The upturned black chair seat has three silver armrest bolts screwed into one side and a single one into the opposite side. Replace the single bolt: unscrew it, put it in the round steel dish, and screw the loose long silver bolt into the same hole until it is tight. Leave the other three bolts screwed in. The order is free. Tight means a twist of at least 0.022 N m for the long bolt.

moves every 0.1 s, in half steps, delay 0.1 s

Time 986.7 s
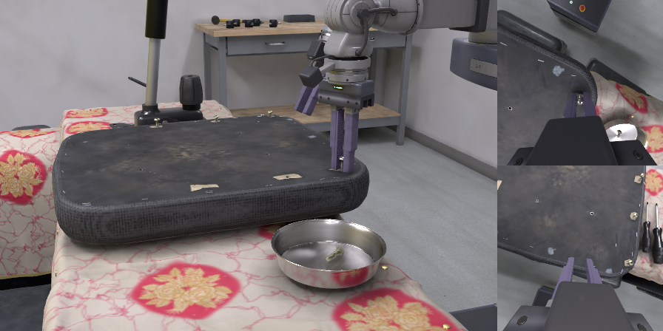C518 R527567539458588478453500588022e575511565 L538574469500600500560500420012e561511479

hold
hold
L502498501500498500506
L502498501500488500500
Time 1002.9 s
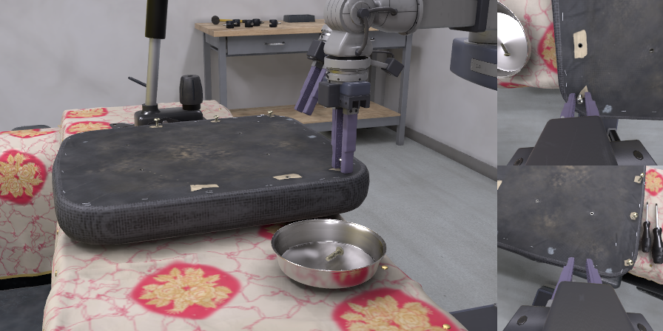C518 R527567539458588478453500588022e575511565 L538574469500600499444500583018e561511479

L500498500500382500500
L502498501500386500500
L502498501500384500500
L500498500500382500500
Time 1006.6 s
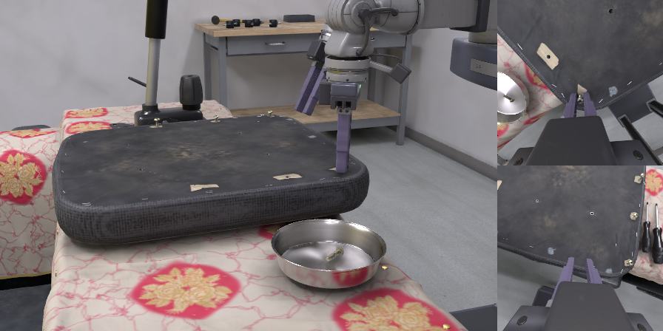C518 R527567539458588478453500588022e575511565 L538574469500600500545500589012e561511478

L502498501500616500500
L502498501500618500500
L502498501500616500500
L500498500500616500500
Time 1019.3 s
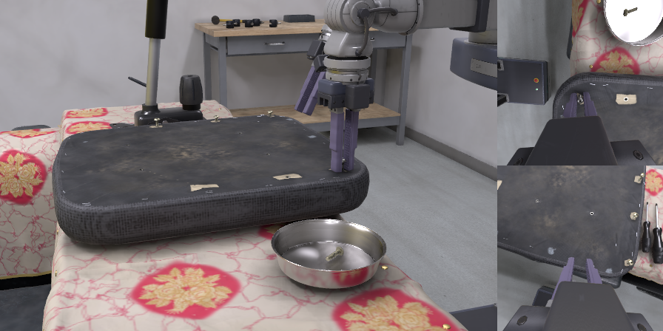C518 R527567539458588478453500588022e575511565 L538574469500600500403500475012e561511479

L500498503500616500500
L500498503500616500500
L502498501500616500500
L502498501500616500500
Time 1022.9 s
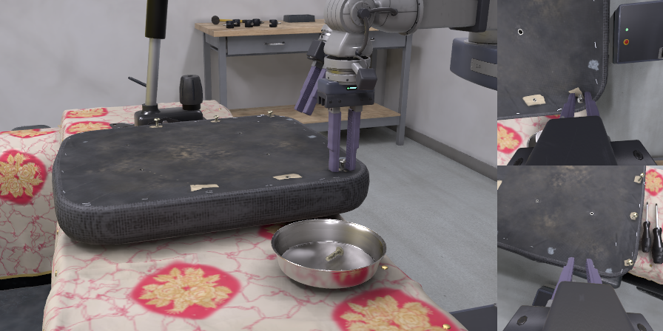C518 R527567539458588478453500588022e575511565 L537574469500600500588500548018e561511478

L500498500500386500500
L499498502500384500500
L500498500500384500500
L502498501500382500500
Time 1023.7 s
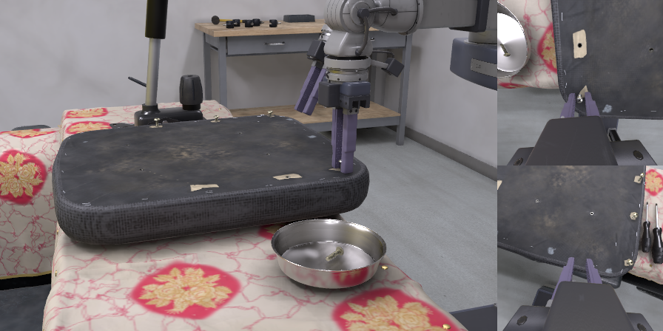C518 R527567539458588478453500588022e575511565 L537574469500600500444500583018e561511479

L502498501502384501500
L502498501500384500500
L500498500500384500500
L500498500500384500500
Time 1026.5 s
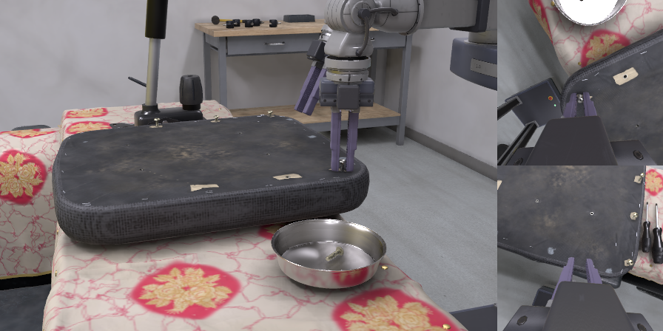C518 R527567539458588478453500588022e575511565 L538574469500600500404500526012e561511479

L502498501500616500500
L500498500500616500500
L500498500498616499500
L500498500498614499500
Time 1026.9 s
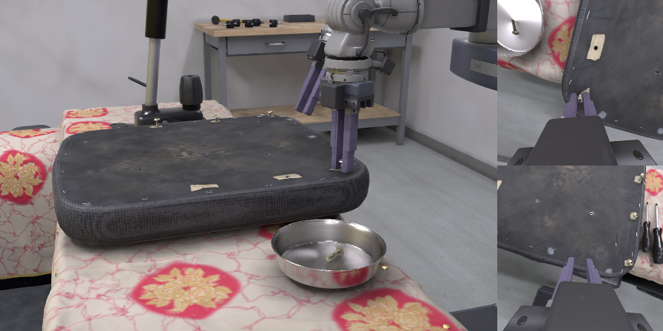C518 R527567539458588478453500588022e575511565 L538574469500600500455500589012e561511478

L500498503500616500500
L500498503500616500500
L500498500500618500500
L500498500500616500500
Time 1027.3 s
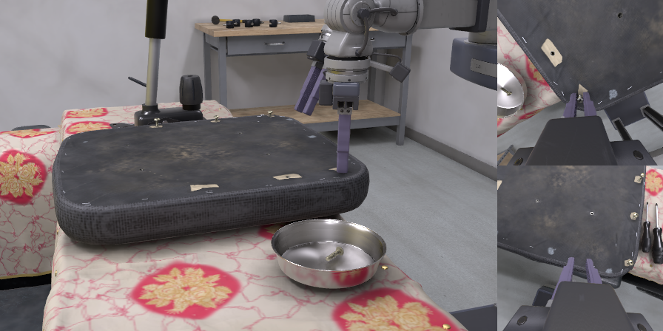C518 R527567539458588478453500588022e575511565 L538574469500600500536500593012e561511478

L500498500500616500500
L502498501499616502500
L500498503499616502500
L500498503500618500500
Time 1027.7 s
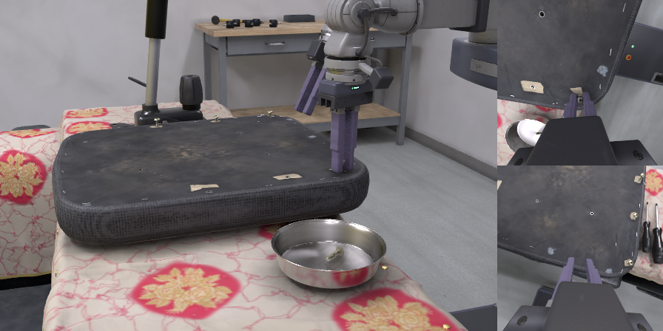C518 R527567539458588478453500588022e575511565 L538574469500600500593500537012e561511479

L502498501500616500500
L502498501500614500500
L502498501500616500500
L500498500500616500500
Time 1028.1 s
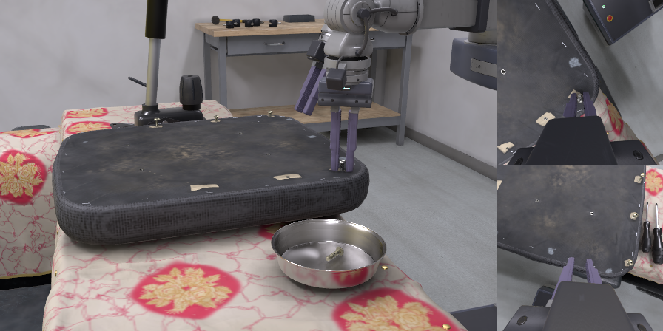C518 R527567539458588478453500588022e575511565 L538574469500600500590500456012e561511478

L502498501499610502500
L502498501499572502500
hold
hold
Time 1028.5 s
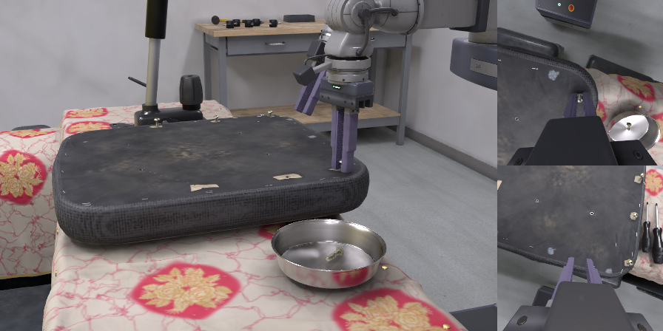C518 R527567539458588478453500588022e575511565 L537574469500600500556500417012e561511479

hold
L502498501500498500506
L502498501500488500500
L502498501500450500500
L502498501500410500500
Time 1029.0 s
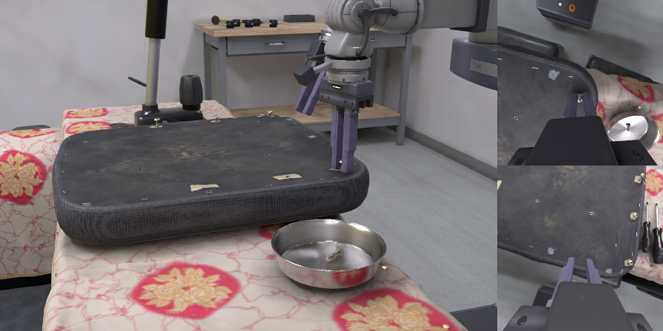C518 R527567539458588478453500588022e575511565 L538574469500600500567500426018e561511479

L499498502500388500500
L499498502500386500500
L500498500500384500500
L500498500500384500500
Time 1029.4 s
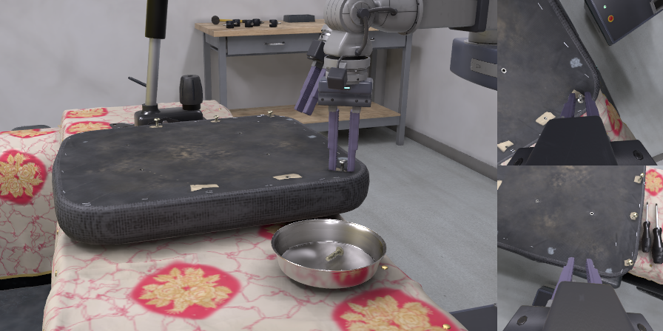C518 R527567539458588478453500588022e575511565 L537574469500600500600500498018e561511479

L500498500502384501500
L500498500502384501500
L502498501500382500500
L502498501500384500500
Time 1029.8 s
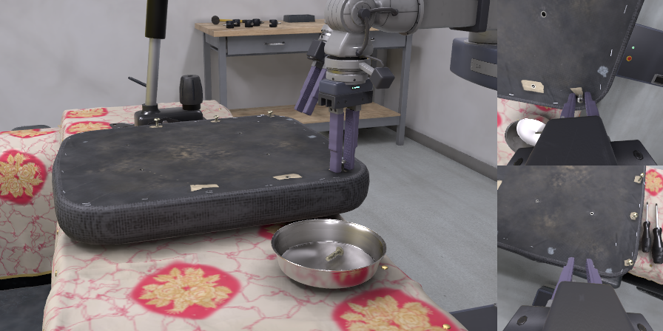C518 R527567539458588478453500588022e575511565 L537574469500600500568500573018e561511479

L502498501500384500500
L500498500500384500500
L500498500500384500500
L500498500500386500500
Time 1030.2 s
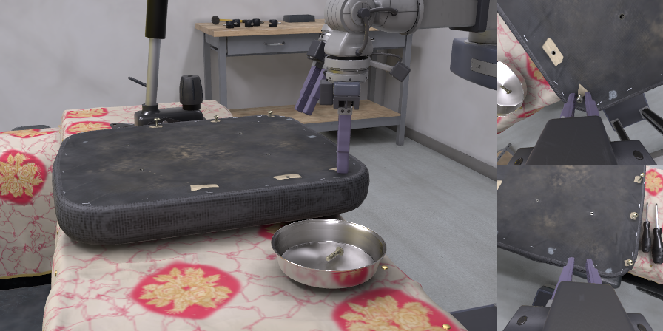C518 R527567539458588478453500588022e575511565 L537574469500600499492500600018e561511479

L500498500502384501500
L500498500502384501500
L502498501500384500500
L502498501500384500500
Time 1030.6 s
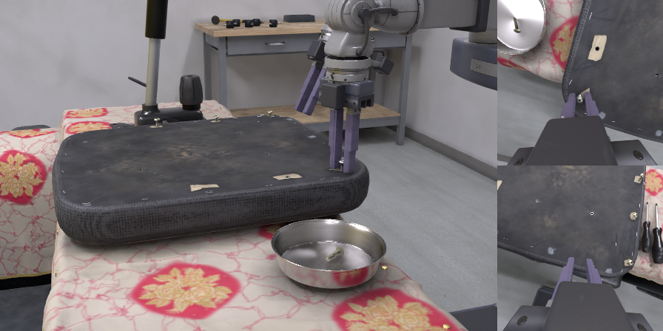C518 R527567539458588478453500588022e575511565 L538574469500600500421500561018e561511479

L500498500500384500500
L500498500502384501500
L500498500502384501500
L502498501500384500500
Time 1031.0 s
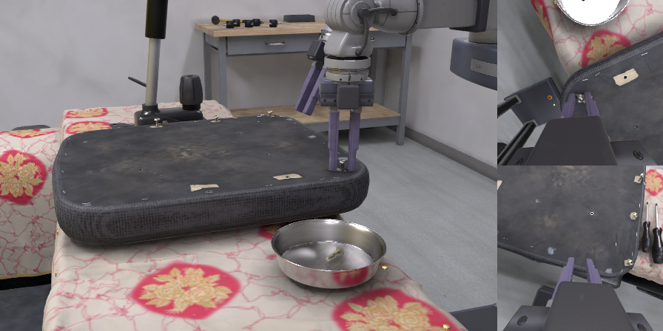C518 R527567539458588478453500588022e575511565 L538574469500600500401500483018e561511478

L500498500500384500500
L499498502500386500500
L500498500500384500500
L502498501500384500500
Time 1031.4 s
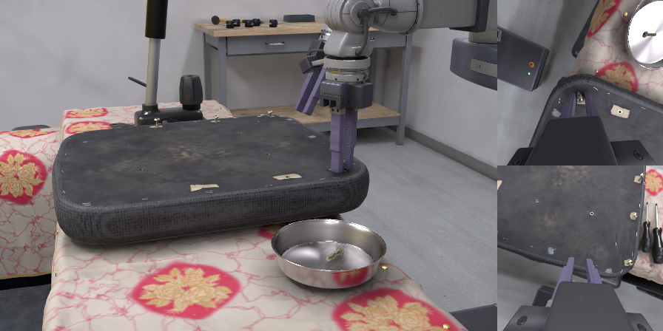C518 R527567539458588478453500588022e575511565 L537574469500600500446500416018e561511479

L502498501500384500500
L500498500500392500500
L500498500500430500500
hold
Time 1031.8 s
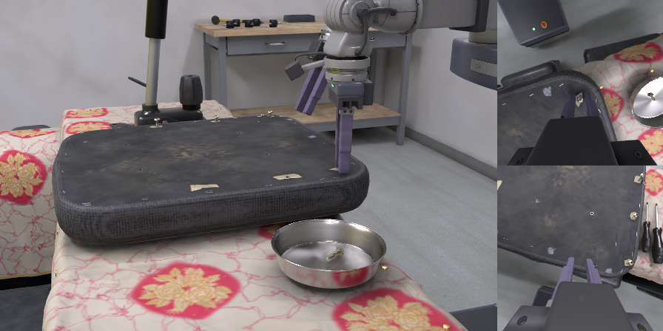C518 R527567539458588478453500588022e575511565 L537574469500600500514500401018e561511478

L502498501499496502500
hold
L500498500500500500500
L500498500500500500492
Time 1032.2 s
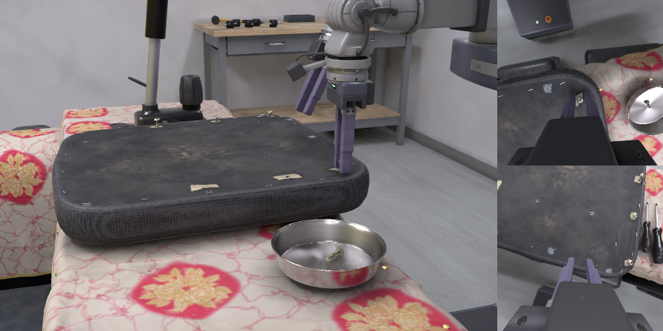C518 R527567539458588478453500588022e575511565 L538574469500600500516500401018e561511479

L500498500500502500500
L502498501500512500500
L500498500500550500500
L500498500500590500500
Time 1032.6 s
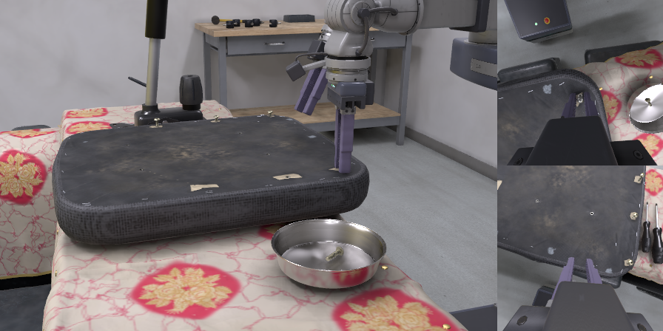C518 R527567539458588478453500588022e575511565 L538574469500600500501500400013e561511479

L499498502500610500500
L499498502500616500500
L499498502500618500497
L500498503500616500497
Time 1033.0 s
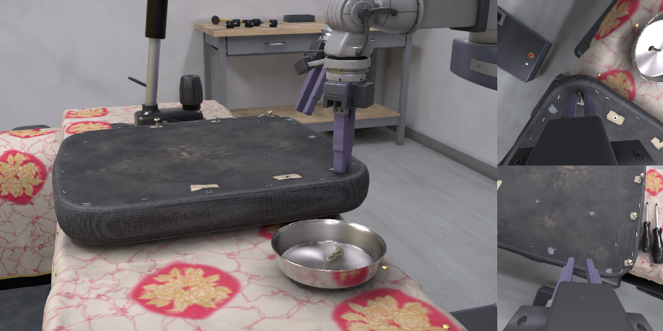C518 R527567539458588478453500588022e575511565 L538574469500600500428500430012e561511478

L502498501500616500500
L502498501500616500500
L500498503500616500500
L500498503500616500500
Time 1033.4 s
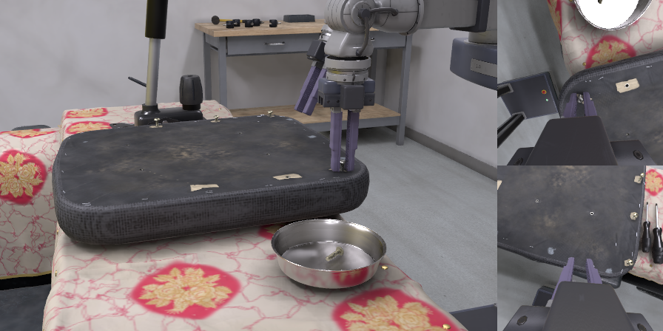C518 R527567539458588478453500588022e575511565 L538574469500600500400500506012e561511478

L500498503500616500500
L500498500498616499500
L500498500498618499500
L500498500500616500500
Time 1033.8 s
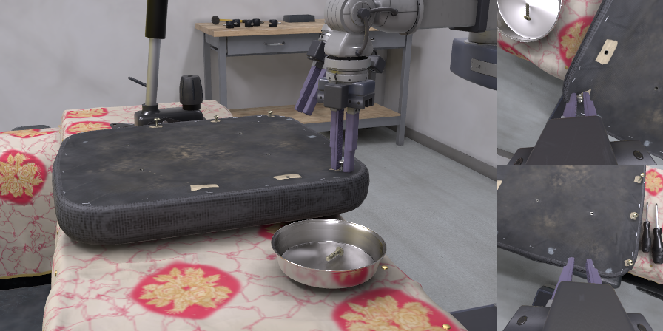C518 R527567539458588478453500588022e575511565 L538574469500600500437500578012e561511479

L500498500500616500500
L500498500500618500500
L499498502500618500500
L499498502500616500500
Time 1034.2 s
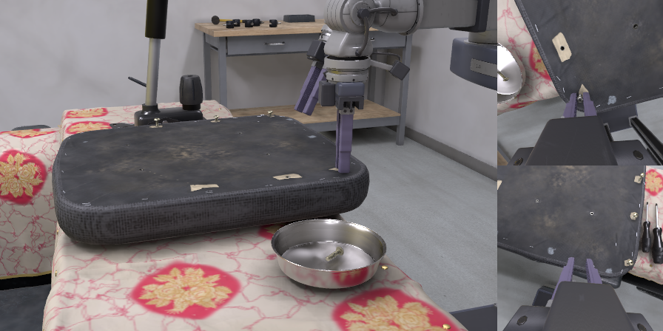C518 R527567539458588478453500588022e575511565 L538574469500600500515500599012e561511478

L499498502499616502500
L499498502499616502500
L499498502500618500500
L500498503500616500500
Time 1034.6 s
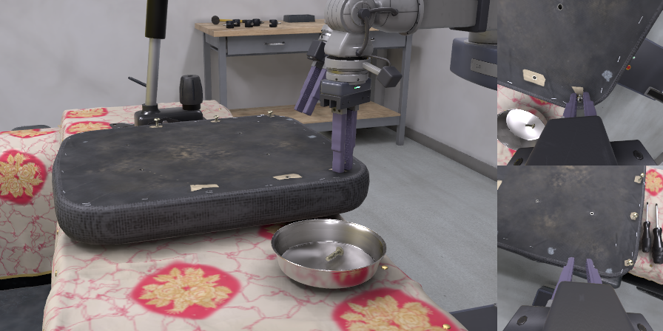C518 R527567539458588478453500588022e575511565 L538574469500600500583500555012e561511479

L500498503500616500500
L500498503500616500500
L500498503500618500500
L500498503500616500500
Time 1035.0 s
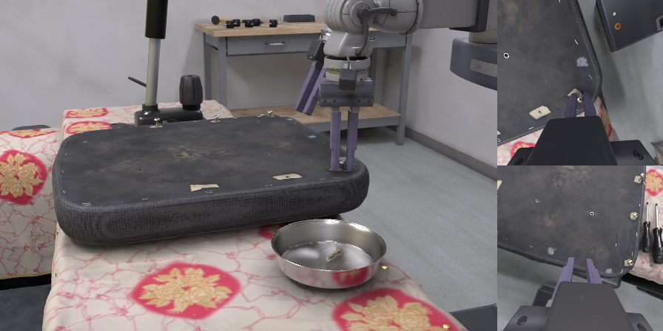C518 R527567539458588478453500588022e575511565 L537574469500600500597500475012e561511478

L500498503500616500500
L502498501500610500500
L502498501500570500500
L502498501500526500500
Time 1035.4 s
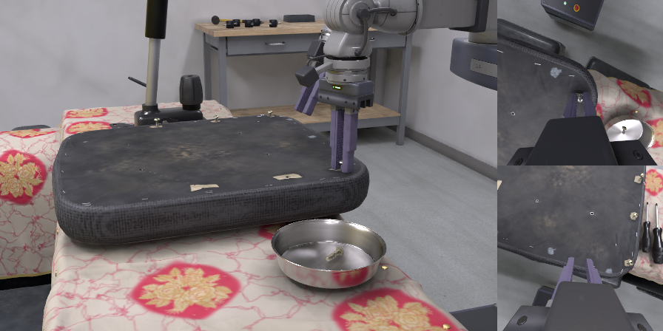C518 R527567539458588478453500588022e575511565 L537574469500600500558500418012e561511479

hold
hold
L500498503500498500506
L500498503500488500500
L502498501500450500500
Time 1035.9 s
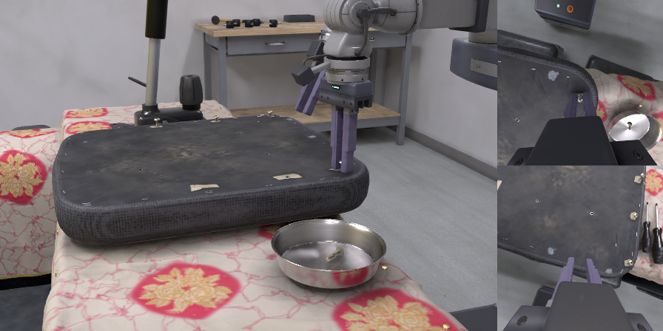C518 R527567539458588478453500588022e575511565 L537574469500600500557500418012e561511479

L502498501500410503500
L502498501499390502500
L500498500500384500500
L500498500500384500500
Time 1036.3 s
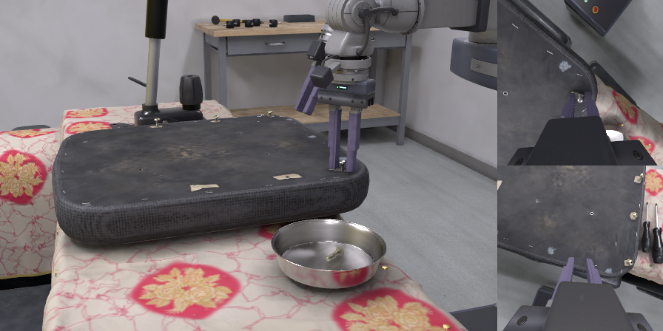C518 R527567539458588478453500588022e575511565 L538574469500600499594500467018e561511479

L500498500500384500500
L500498500500384500500
L500498500502384501500
L502498501502384501500
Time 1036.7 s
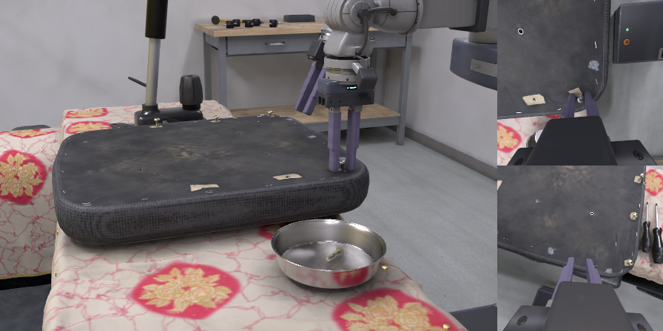C518 R527567539458588478453500588022e575511565 L537574469500600500588500548018e561511479

L502498501500384500500
L500498500500384500500
L500498500500384500500
L500498500500384500500
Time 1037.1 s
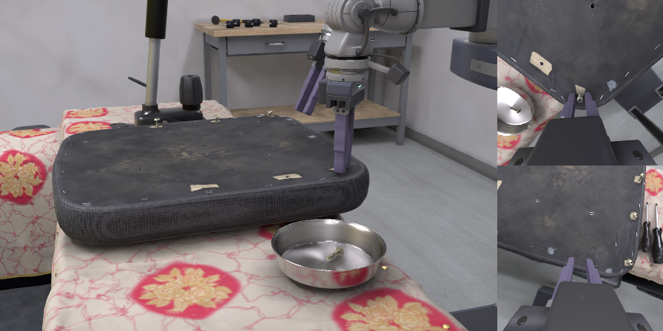C518 R527567539458588478453500588022e575511565 L537574469500600500524500597018e561511479

L502498501500384500500
L502498501500384500500
L500498500502384501500
L500498500502384501500
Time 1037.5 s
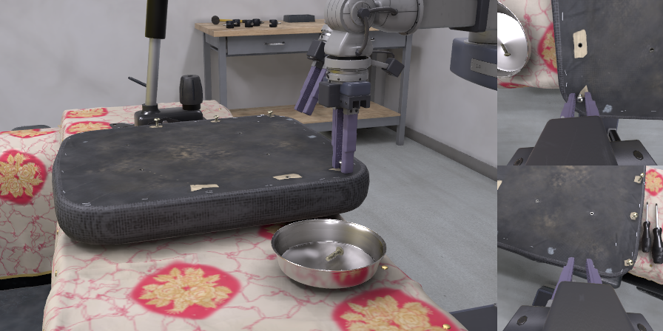C518 R527567539458588478453500588022e575511565 L538574469500600499444500583018e561511479

L500498500500384500500
L500498503500384500500
L499498502500386500500
L500498500502382501500
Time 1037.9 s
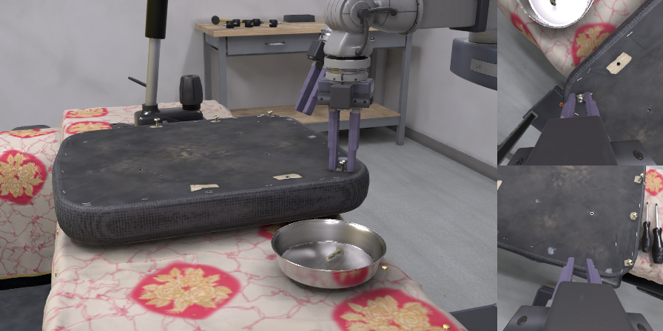C518 R527567539458588478453500588022e575511565 L537574469500600500401500515018e561511479

L500498500500384500500
L502498501500384500500
L502498501500382500500
L500498500500384500500
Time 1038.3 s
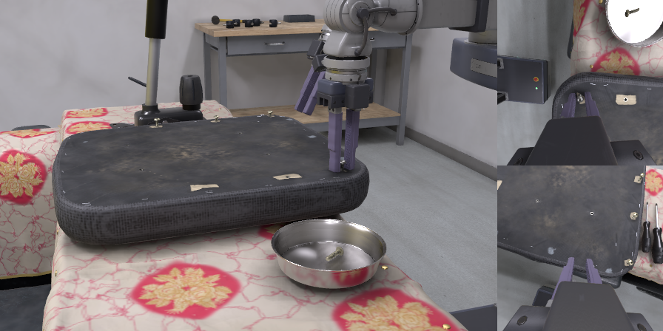C518 R527567539458588478453500588022e575511565 L537574469500600500423500437018e561511479

L500498500500384500500
L500498500499384502500
L502498501499390502500
L502498501500430500500
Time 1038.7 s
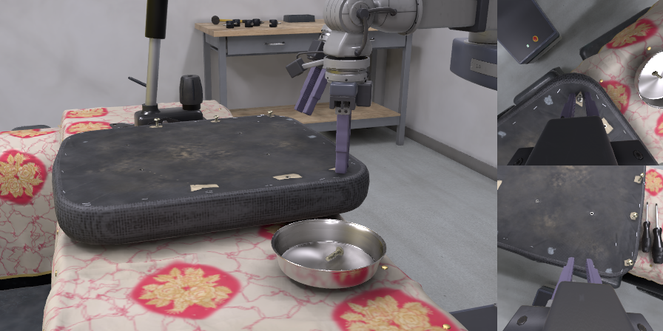C518 R527567539458588478453500588022e575511565 L537574469500600500494500400018e561511479

L500498500500472500500
hold
hold
L502498501500502500492
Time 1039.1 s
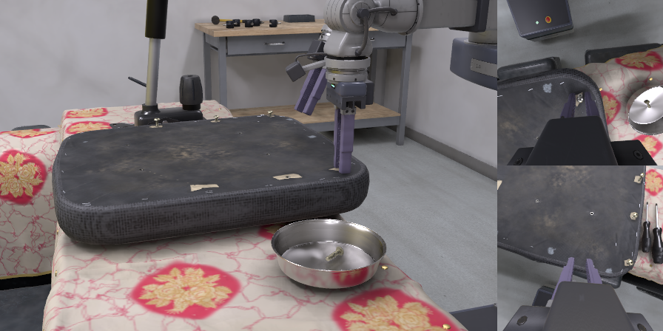C518 R527567539458588478453500588022e575511565 L537574469500600500516500401018e561511479

L502498501500512500500
L500498500500550500500
L500498500500590500500
L499498502500612500500
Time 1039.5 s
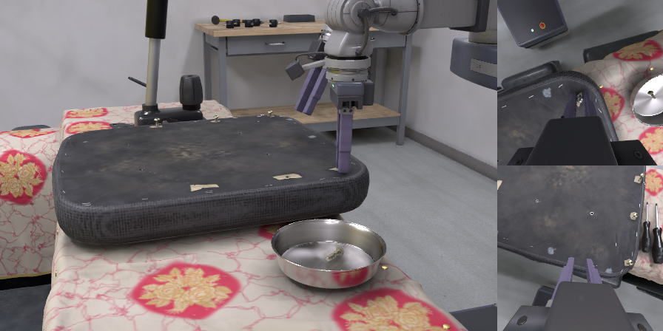C518 R527567539458588478453500588022e575511565 L538574469500600500483500402013e561511479

L499498502500616500500
L499498502500616500497
L499498502500616500497
L500498503500616500497
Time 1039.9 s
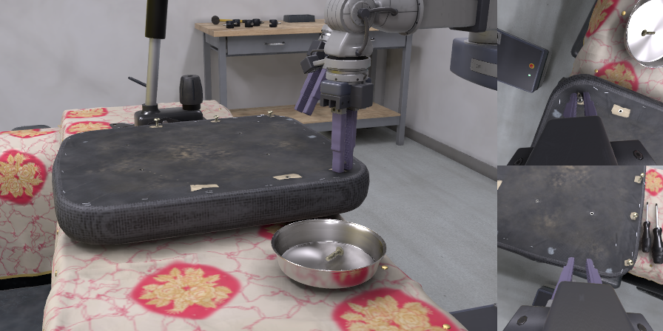C518 R527567539458588478453500588022e575511565 L538574469500600500415500447012e561511479

L500498503500616500497
L500498503500616500497
L502498501500618500500
L500498500500616500500
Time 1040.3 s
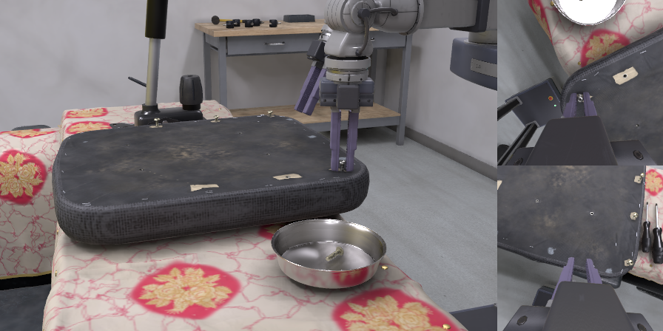C518 R527567539458588478453500588022e575511565 L538574469499600500404500526012e561511479

L500498500498616499500
L500498500498616499500
L500498500500618500500
L500498500500618500500
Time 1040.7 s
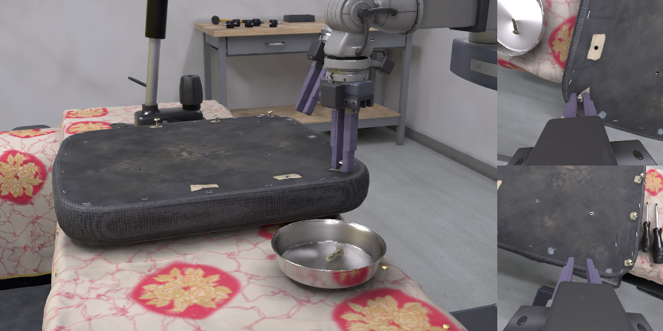C518 R527567539458588478453500588022e575511565 L538574469500600500455500589012e561511479

L499498502500616500500
L499498502500614500500
L499498502500614500500
L499498502499616502500
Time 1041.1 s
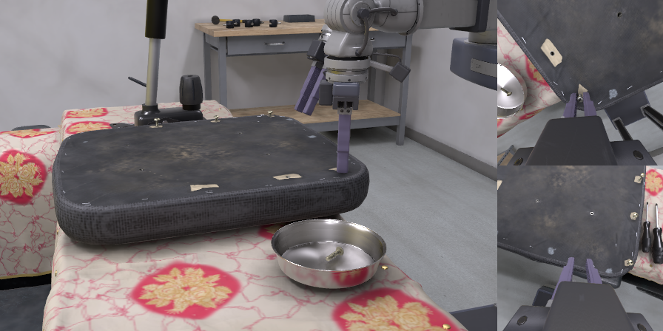C518 R527567539458588478453500588022e575511565 L538574469500600500535500594012e561511478

L499498502499618502500
L499498502500616500500
L500498503500616500500
L500498503500614500500
